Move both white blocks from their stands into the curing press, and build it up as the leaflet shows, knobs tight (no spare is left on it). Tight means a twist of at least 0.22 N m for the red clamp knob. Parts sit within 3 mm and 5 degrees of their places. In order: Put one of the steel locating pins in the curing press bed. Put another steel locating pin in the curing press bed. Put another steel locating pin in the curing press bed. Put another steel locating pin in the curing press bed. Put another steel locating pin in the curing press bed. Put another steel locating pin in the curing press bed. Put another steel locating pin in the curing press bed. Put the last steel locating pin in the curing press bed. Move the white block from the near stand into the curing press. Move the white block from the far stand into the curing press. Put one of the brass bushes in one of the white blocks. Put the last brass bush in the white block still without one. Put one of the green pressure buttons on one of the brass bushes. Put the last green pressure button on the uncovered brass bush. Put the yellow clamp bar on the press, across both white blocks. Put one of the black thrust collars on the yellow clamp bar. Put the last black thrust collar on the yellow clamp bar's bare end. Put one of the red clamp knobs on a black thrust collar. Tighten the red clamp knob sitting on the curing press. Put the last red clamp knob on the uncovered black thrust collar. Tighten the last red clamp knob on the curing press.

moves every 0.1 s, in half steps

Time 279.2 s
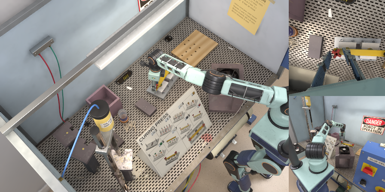C559 R474908515492600503525499597046e544819457

R500500500501472499500e500504500
R500500500504444499500
R500500500507418499500
R500500500507402499500
R499500499508394497500
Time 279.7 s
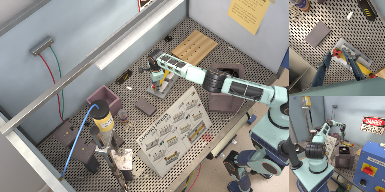C559 R474908515492600503458494591046e545818458

R499500499508390497500e506492506
R500500500508390497500
R501500501508390497500
R500498500509390497500
R500498497508390497500
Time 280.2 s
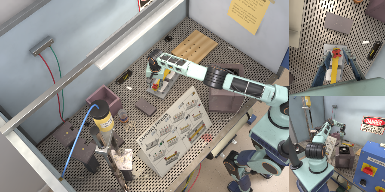C559 R474908515492600503401492509046e546815461

R500500500510392499500e501492504
R500500500510390499500
R499498499509390497500
R501498501508392497500
R501500501509392497500
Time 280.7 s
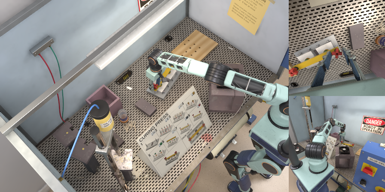C559 R474908515492600503442497418046e547812464

R500500500508392497500
R499500501508392497500
R500500500508392497500e506496511
R500500500510390499500
R500500500510390499500
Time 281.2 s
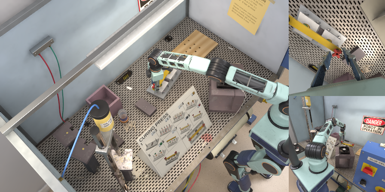C559 R474908515491600503541506409046e549811468

R500500500509392497500
R500500500509392497500
R499498499510390499500e503496511
R500498500510392499500
R500500500508390497500
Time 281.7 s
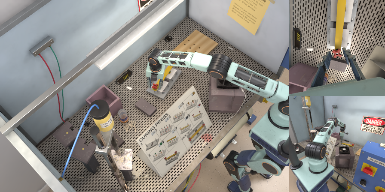C559 R474908515492600503597509479046e551809472

R500500503508394497500
R500500500509412497500
R499500499507432499500
R500500500503462500500
R500500500500486500500
